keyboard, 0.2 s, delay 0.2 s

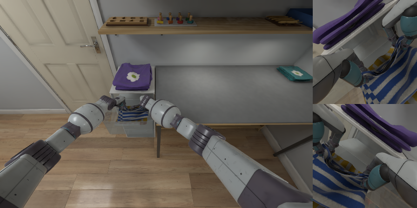R -105 821 686, -2 100 10, -15 -10 98, 0, tips 21 45 154, 30 64 155, 4 65 154. L -286 824 681, 2 100 9, -16 9 -98, 0, tips 21 -45 154, 30 -64 155, 3 -62 154. Base. Head 0 49. Camera 1492, 0 75 66, 100 0 0

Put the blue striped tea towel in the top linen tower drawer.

L> f1 w1
